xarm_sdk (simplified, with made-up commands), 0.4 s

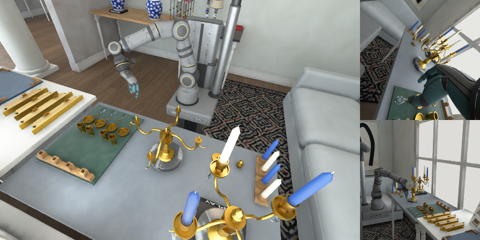R 330 -222 144, 11 4 -99, 49 86 8, 24, tips 13 14 105, 13 65 105, 5 37 62. Base. Camera 916 200 656, -69 -20 -70, -34 94 7
arm.set_servo_cartesian([329.9, -221.5, 144.1, 175.2, 4.2, 149.9])
arm.set_gripper_position(258)
arm.move_thumb(12.6, 13.7, 104.7)
arm.move_index(12.9, 64.9, 105.3)
arm.move_middle(5.1, 36.6, 62.5)
base.move(0.0, 0.0, 0.0)

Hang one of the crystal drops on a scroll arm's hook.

arm.set_servo_cartesian([354.8, -222.0, 93.5, 178.0, 1.8, 169.9])
arm.set_gripper_position(261)
arm.move_thumb(12.7, 13.5, 104.7)
arm.move_index(12.6, 64.9, 105.5)
arm.move_middle(5.1, 37.0, 62.7)
base.move(0.0, 0.2, 0.0)
